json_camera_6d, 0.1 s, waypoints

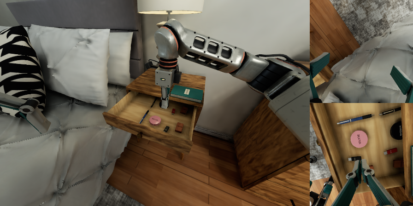R 46 7 486, 0 78 62, 39 -58 72, 2. L -305 74 201, 0 78 62, -92 24 -30, 144. Camera 452, 0 -78 -62
{"right": {"position": [0.046, 0.007, 0.486], "rotation": [-0.921, -0.243, 0.303, 0.388, -0.576, 0.720], "gripper": 0.002}, "left": {"position": [-0.305, 0.074, 0.201], "rotation": [0.382, 0.576, -0.723, -0.924, 0.237, -0.299], "gripper": 0.144}}

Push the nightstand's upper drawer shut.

{"right": {"position": [-0.057, 0.085, 0.417], "rotation": [-0.922, -0.242, 0.302, 0.387, -0.574, 0.722], "gripper": 0.001}, "left": {"position": [-0.305, 0.074, 0.201], "rotation": [0.382, 0.577, -0.722, -0.924, 0.239, -0.298], "gripper": 0.144}}
